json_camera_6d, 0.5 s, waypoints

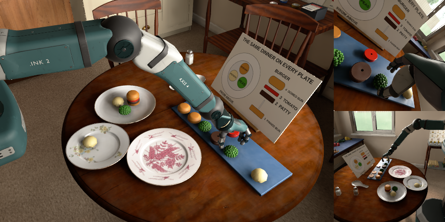R 230 113 1020, -1 76 65, 95 -21 25, 62, tips 15 8 124, 23 85 125, 6 86 125. Base. Camera 817, 0 -76 -65
{"arm": {"position": [0.230, 0.113, 1.020], "rotation": [-0.323, -0.621, 0.714, 0.946, -0.206, 0.249], "gripper": 0.062, "thumb": [0.015, 0.008, 0.124], "index": [0.023, 0.085, 0.125], "middle": [0.006, 0.086, 0.125]}, "base": [0.000, 0.000, 0.000]}

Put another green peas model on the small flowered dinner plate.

{"arm": {"position": [0.233, 0.140, 1.042], "rotation": [-0.323, -0.620, 0.715, 0.946, -0.210, 0.246], "gripper": 0.062, "thumb": [0.015, 0.008, 0.124], "index": [0.023, 0.085, 0.125], "middle": [0.006, 0.086, 0.125]}, "base": [0.000, 0.000, 0.000]}
